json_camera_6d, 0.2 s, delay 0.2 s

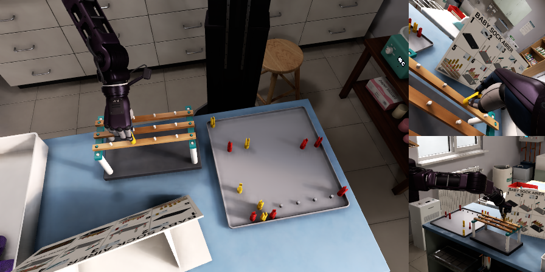R -196 -1 755, 2 59 81, 7 80 -59, 0, tips 12 31 104, 13 47 105, 6 37 55, -8 34 49, -18 33 45. Base. Camera 809, -3 -53 -84
{"arm": {"position": [-0.196, -0.001, 0.755], "rotation": [0.997, -0.070, 0.028, 0.073, 0.803, -0.592], "gripper": 0.000, "thumb": [0.012, 0.031, 0.104], "index": [0.013, 0.047, 0.105], "middle": [0.006, 0.037, 0.055], "ring": [-0.008, 0.034, 0.049], "little": [-0.018, 0.033, 0.045]}, "base": [0.000, 0.000, 0.000]}

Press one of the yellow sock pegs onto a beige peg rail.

{"arm": {"position": [-0.196, 0.005, 0.767], "rotation": [0.997, -0.070, 0.029, 0.074, 0.805, -0.589], "gripper": 0.000, "thumb": [0.013, 0.038, 0.102], "index": [0.014, 0.041, 0.103], "middle": [0.005, 0.037, 0.056], "ring": [-0.008, 0.034, 0.049], "little": [-0.018, 0.033, 0.045]}, "base": [0.000, 0.000, 0.000]}
